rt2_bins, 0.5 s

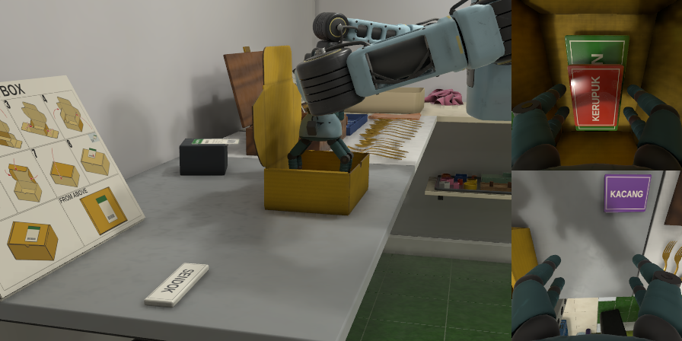R 442 -324 933, 1 -7 -100, 4 -100 7, 98, tips 19 -57 131, 19 57 131, -19 57 131, -19 -57 131. L 409 -49 846, 0 0 -100, 100 -2 0, 83, tips 19 49 131, 19 -50 131, -19 -50 131, -19 49 131. Base. Camera 128 1350 1139, 28 -94 -19, -96 -29 -1

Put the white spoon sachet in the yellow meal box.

0 128 128 128 128 128 128 31 128 128 128 128 128 128 128 128 128 128 128 128 125 146 183 128 128 128 79 128 125 128 128 131 128 128 131 128 128 125 128 128 128 128
